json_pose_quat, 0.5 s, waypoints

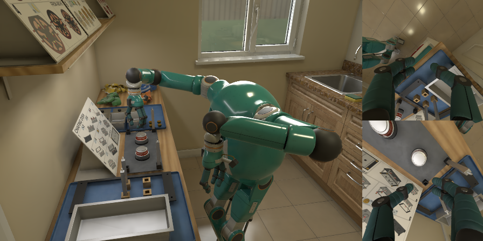R 478 -182 217, 7 10 -99, -51 86 5, 38, tips 0 -28 145, 12 27 147, -12 27 147. L 357 347 199, 0 1 -100, 89 47 0, 31, tips 0 25 145, 12 -24 147, -12 -24 147. Base. Camera 724 942 775, -36 -83 -43, -92 40 -1
{"right": {"position": [0.478, -0.182, 0.217], "rotation": [0.049, -0.264, 0.962, 0.041], "gripper": 0.038, "thumb": [0.000, -0.028, 0.145], "index": [0.012, 0.027, 0.147], "middle": [-0.012, 0.027, 0.147]}, "left": {"position": [0.357, 0.347, 0.199], "rotation": [0.004, -0.517, -0.856, -0.003], "gripper": 0.031, "thumb": [0.000, 0.025, 0.145], "index": [0.012, -0.024, 0.147], "middle": [-0.012, -0.024, 0.147]}, "base": [0.000, 0.000, 0.000]}

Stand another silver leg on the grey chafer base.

{"right": {"position": [0.582, -0.012, 0.195], "rotation": [0.095, -0.263, 0.960, 0.032]}, "left": {"rotation": [0.003, -0.517, -0.856, -0.002], "thumb": [0.000, 0.024, 0.145], "middle": [-0.012, -0.023, 0.147]}}
